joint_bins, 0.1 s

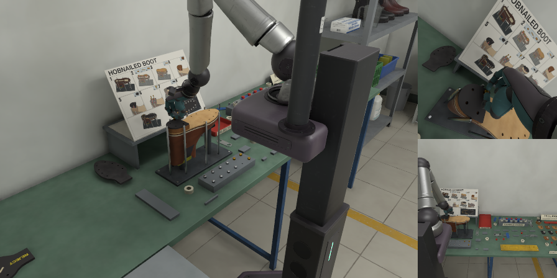R joints -19 51 -16 118 -9 -28 23, 522 45 237, 4 0 -100, 100 0 4, 1, tips 17 35 106, 19 57 108, 7 45 63, -10 43 56, -22 42 51. Torso joints 939. Base. Camera -424 847 846, 60 -63 -49, -73 -69 0

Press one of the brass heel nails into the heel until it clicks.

128 129 128 128 128 128 128 0 128 128 128 128 128 128 128 128 128 128 128 128 128 128 128 128 128 128 128
